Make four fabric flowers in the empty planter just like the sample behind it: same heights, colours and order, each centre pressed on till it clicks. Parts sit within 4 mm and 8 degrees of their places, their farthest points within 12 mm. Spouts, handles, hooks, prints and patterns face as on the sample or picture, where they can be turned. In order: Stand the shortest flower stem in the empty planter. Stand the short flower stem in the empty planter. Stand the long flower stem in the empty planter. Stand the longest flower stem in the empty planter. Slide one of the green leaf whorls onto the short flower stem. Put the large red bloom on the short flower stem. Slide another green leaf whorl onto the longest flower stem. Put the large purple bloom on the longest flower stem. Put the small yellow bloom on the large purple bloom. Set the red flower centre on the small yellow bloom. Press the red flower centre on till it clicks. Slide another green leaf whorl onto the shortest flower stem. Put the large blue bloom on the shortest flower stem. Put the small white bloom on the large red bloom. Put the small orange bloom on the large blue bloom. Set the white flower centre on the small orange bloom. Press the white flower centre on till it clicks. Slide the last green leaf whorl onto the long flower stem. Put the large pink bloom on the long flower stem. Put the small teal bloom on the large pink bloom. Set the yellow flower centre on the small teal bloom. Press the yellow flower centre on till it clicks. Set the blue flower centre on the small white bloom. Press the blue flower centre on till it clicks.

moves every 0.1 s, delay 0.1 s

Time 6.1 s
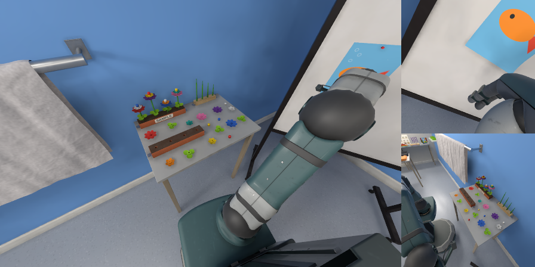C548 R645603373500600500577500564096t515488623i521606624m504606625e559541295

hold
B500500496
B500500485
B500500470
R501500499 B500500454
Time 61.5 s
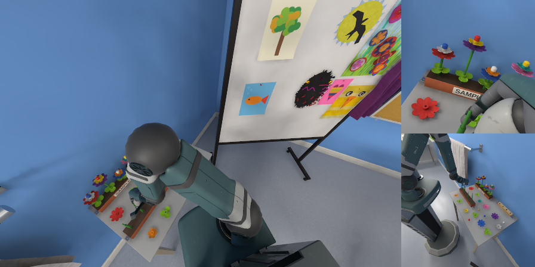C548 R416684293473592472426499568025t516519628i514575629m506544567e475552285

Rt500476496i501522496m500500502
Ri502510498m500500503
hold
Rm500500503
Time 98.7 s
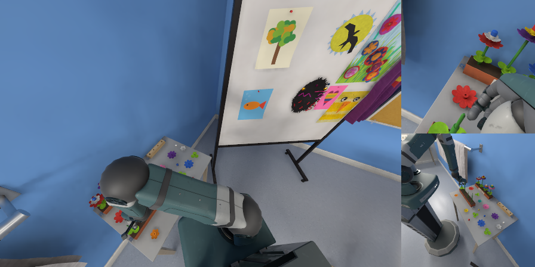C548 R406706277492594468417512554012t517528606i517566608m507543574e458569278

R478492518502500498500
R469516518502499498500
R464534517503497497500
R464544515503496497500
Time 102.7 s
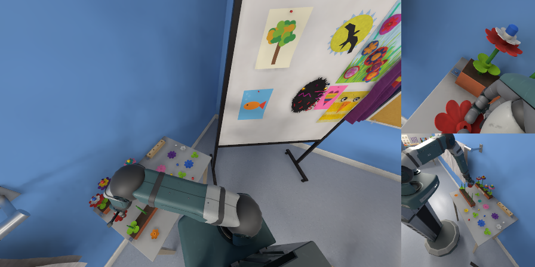C548 R382721290501597475414513549003t518532607i519559608m507543566e449589285

R534453490500499499500
R534454488
R530462488500499499500
R523474491500499499500
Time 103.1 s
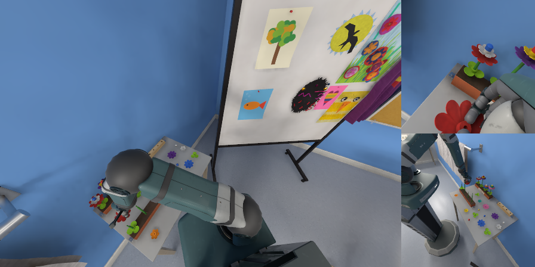C548 R396702286501597475413513548004t518532607i519559608m507544564e460568282

R514487494
hold
hold
hold
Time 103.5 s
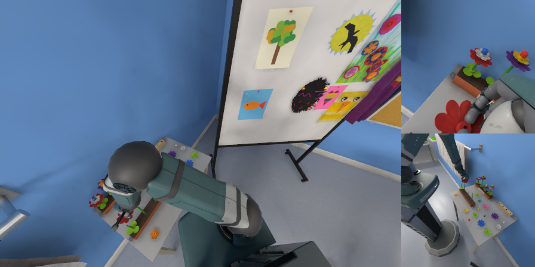C548 R403695284502597475413514547004t518532607i519559608m507544564e465560280

hold
R501500495501498500500
R503501490501495499500
R503501487503492499500
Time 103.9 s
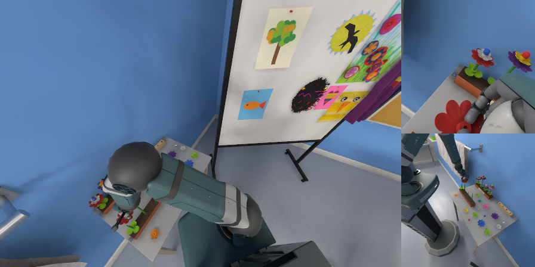C548 R403695283503597476412514545004t518532607i519559608m507544564e465561280

R503501487504490498500
R502502489505489498500
R501502491505489498500
R501502491505489498500
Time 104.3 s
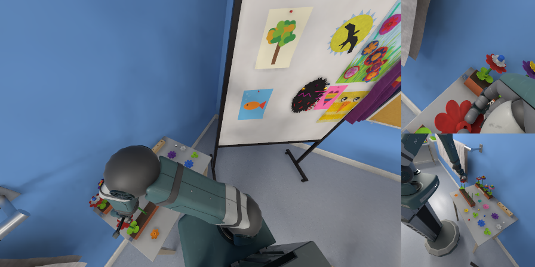C548 R404695278508598482407514533004t518532607i519559608m507544564e465560278

R501501492505489498500
R501502493505489498500
R501502493505489499500
R501503494504491499500
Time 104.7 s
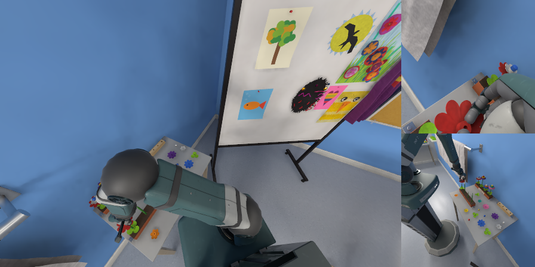C548 R405696276513599491403514519004t518532607i519559608m507544564e465561276

R501504495502494499500
R501504497501497500500
R501504499
R501504500
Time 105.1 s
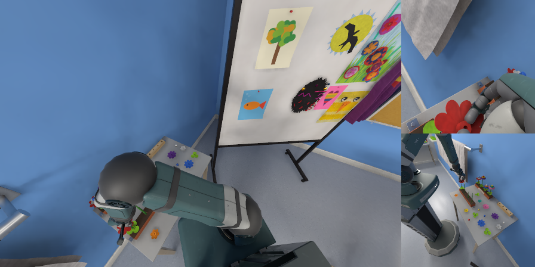C548 R405698274514599495402514512004t518532607i519559608m507544564e464562274

R500505500
R500508500
R500510500
R500513500
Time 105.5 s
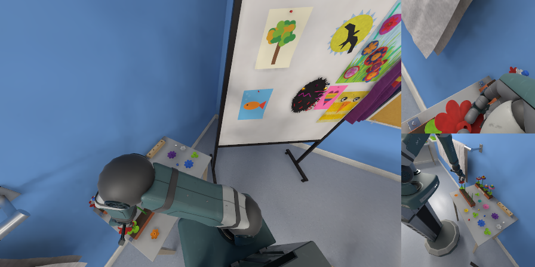C548 R405701274514599495402514512004t518532607i519559608m507544564e462563275

R500514500
R500514500
R500511501
R501506501
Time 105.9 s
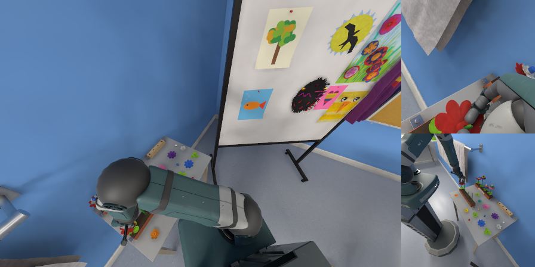C548 R405706274514599495402514512004t518532607i519559608m507544564e459568275

R501502500
hold
R500500500
hold
hold
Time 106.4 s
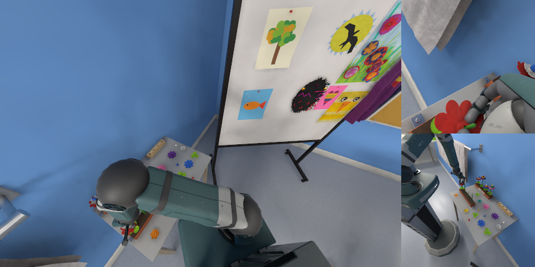C548 R405707274514599495402514512004t518533607i519559608m507544564e458569275

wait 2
Rt500502499i500498499
Rt500501500i500499500
R500499500t500498500i500502500
Rt500496500i500504500
Rt499493500i499509499m500500502
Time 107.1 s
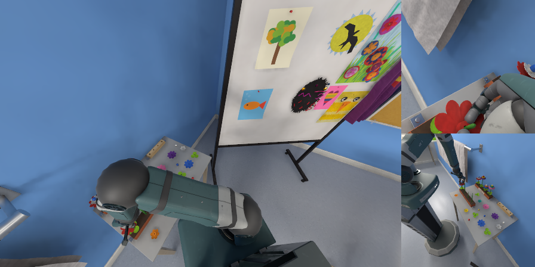C548 R405707274514599495402514512004t518532607i519559609m507544564e458569275

Rt499495500i499507499m500499505
Rt499498500m500499507
Rm500500506
R500497500m500500505
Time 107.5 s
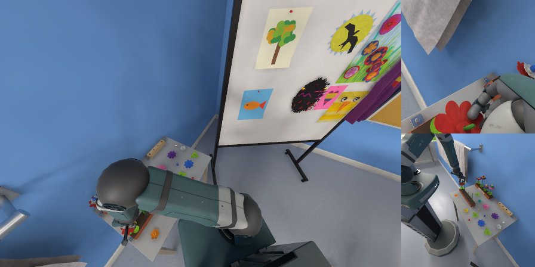C548 R405707274514599495402514512014t517526607i518567607m507543569e458569275

R499490501
R498483504500501500500
R495481511499504500500
R491486520498509501500
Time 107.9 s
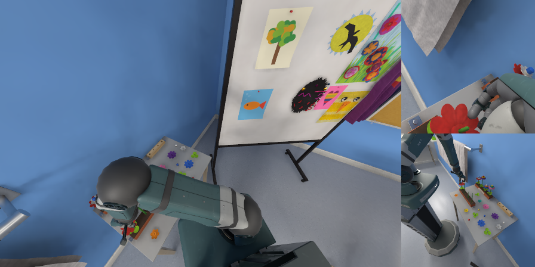C548 R405703275514599495402514513014t517527607i518567607m507543574e460566275

R488497530496514502500
R488509536495517504500
R490516536495518505500
R492518535495518506500
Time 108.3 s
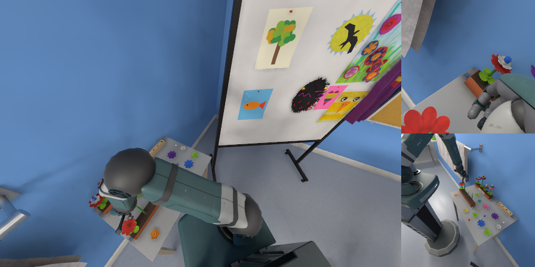C548 R400701285509599488405513529014t517527607i518567607m507543574e461566281

R493519534495518506500
R494521534495518507500
R495522534495518508500
R495524535495517509500
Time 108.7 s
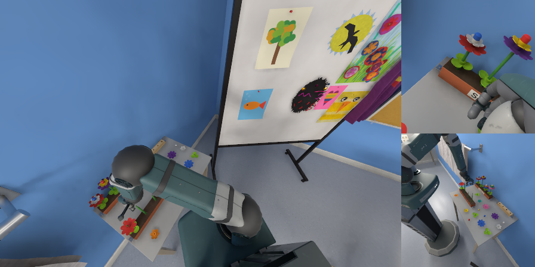C548 R396709298497598479414508551013t517527607i518567607m507543574e457575289

R495527538496517510500
R496531541496516510500
R497536541497515508500
R498536536498512506500
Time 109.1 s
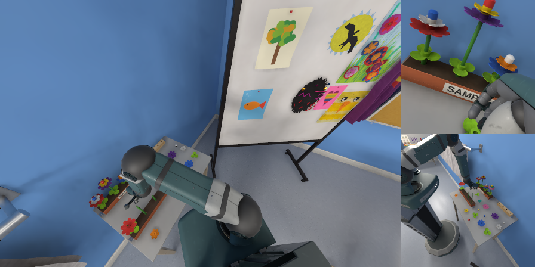C548 R393720313479595475428502570013t517527607i518567607m507543574e454588298

R499530525499507504500
R500520513500503502500
R501509505
R501503502
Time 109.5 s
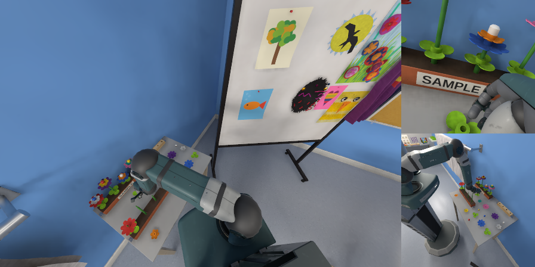C548 R392732323471593476437500578013t517527607i518567607m507543574e452601304

hold
hold
R497501503
R494504505
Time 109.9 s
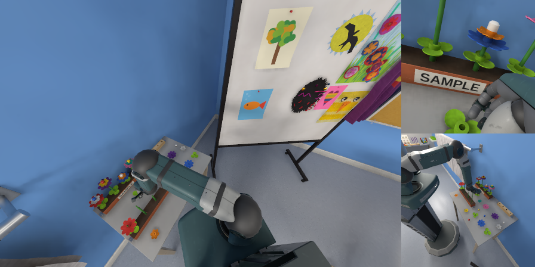C548 R392733323471593476437500578013t517527607i518567607m507543574e452602305

R494507506500500500500
R495509505
R498509503
R499508501
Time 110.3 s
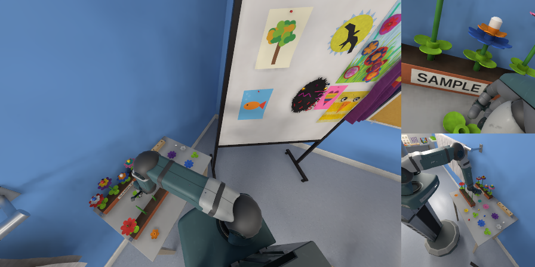C548 R390736325471593477437500578013t517527607i518567607m507543574e452605305

R501507500
R500504500
hold
hold
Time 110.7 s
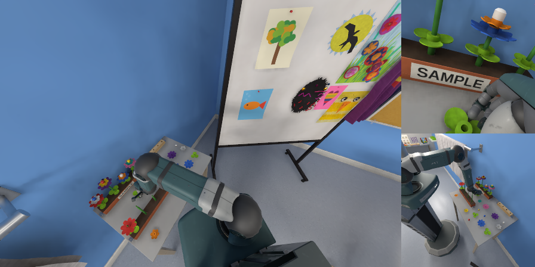C548 R389739326471593477437500578013t517527607i518567607m507543574e452608306

hold
Rt500505499i500495500
hold
Rt500504500
Ri500495500
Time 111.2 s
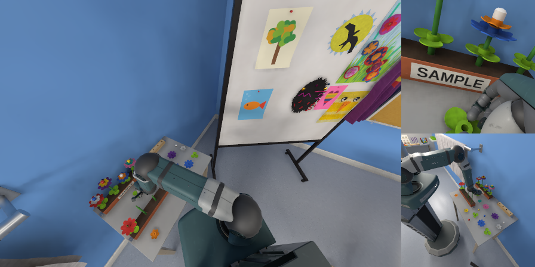C548 R389739326471593477437500578008t517531606i518563608m507543574e452608306

Rt500501500
Rt500498500i500495500
Rt500499499i500499499
R500501500t501502498i501498498m500500498
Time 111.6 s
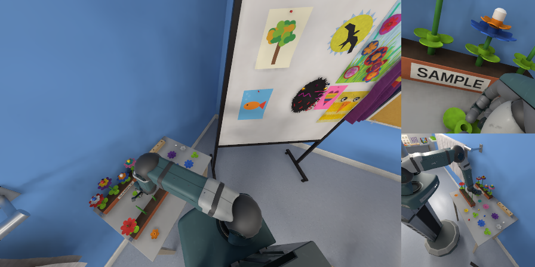C548 R389739326471593477437500578007t517530607i518560608m507543574e452608306

R500498500m500500497
R500491500t501504499i501497499
R502480499m500500497
R504468496m500500497
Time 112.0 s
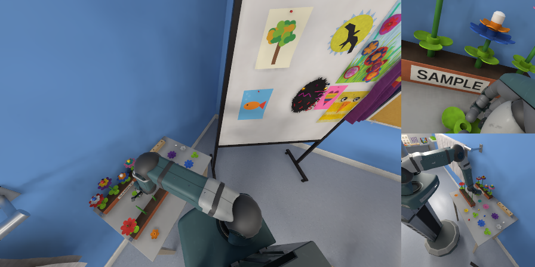C548 R389736326471593477437500578006t518531606i519561608m507543571e452607305

R508460491t500502499i500496498m500500497
R512455486500499500500m500500497
R516453482500498500500
R518453480500498500500m500500497
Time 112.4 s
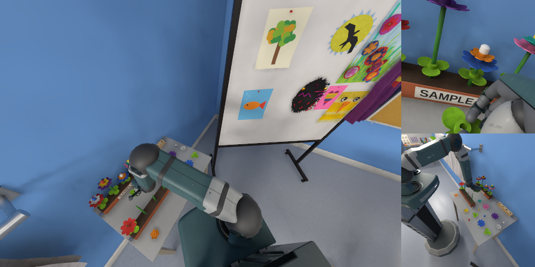C548 R393720322471593476437500577006t518531607i518561608m507544567e455592303

R519455479500497500500
R519456477500497499500
R520457476499497499500
R520457475499497499500
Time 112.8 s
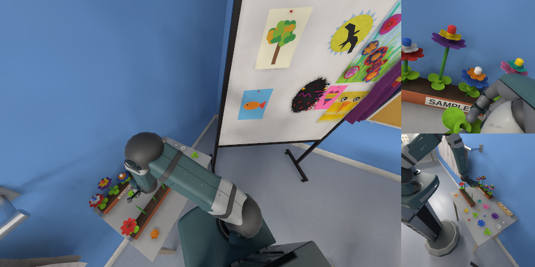C548 R401701313472593476434499575006t518531607i518561608m507544565e461572298

R520458476500497500500
R520460476500497500500
R517468479500497500500
R512478484
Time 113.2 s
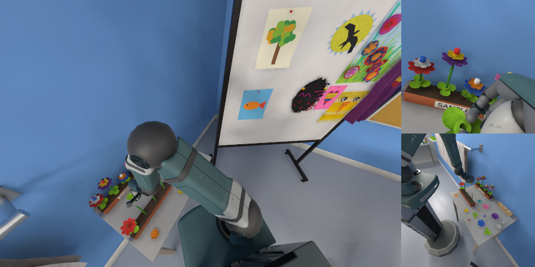C548 R410685304472593474431499572005t518531607i518561608m507544565e472556290

R507488490500498499500
hold
hold
hold
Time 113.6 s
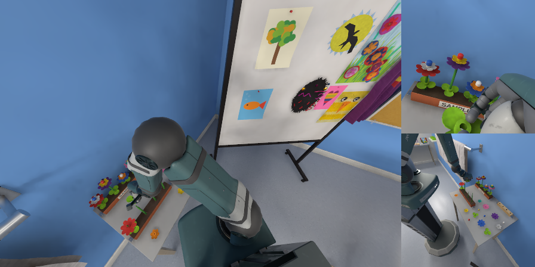C548 R413680301474593474429500571005t518531607i518561608m507544565e478550287

hold
R501501496
R503501492499499500500
R506503486499498500500
R507505483499497499500
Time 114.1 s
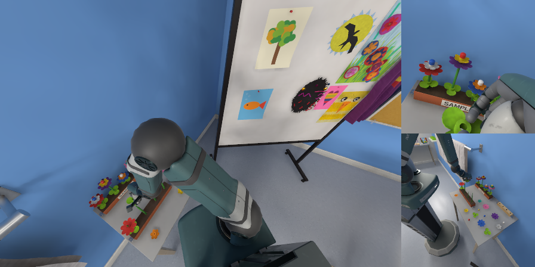C548 R413681299474593473429500570005t518531607i518561608m507544565e478550286

R506507485
R504507490
R502507495500499500500
R500506498
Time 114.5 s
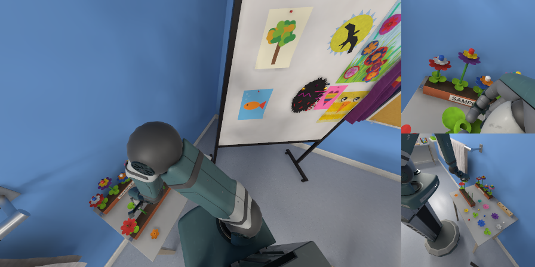C548 R416683293475593471427502568005t518531607i518561608m507544565e477551285

R500507500
R500510500
R500514500
R500517500
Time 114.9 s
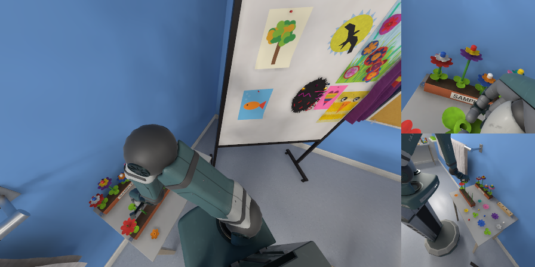C548 R416687293476593471426501568005t518531607i518561608m507544565e474553285

R500517500
R500514500t499502498m500501500
R500511500
R501508500
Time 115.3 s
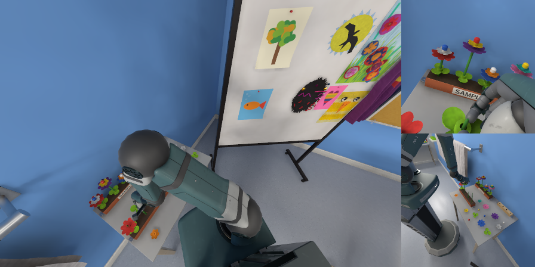C548 R415693293476593471426501568006t518531607i518561608m507544565e469558287

R501506500
hold
hold
hold
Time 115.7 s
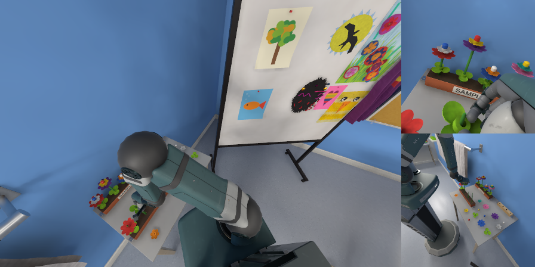C548 R415694293475593471426501568005t517532606i518561607m507544565e467560287

hold
hold
hold
hold
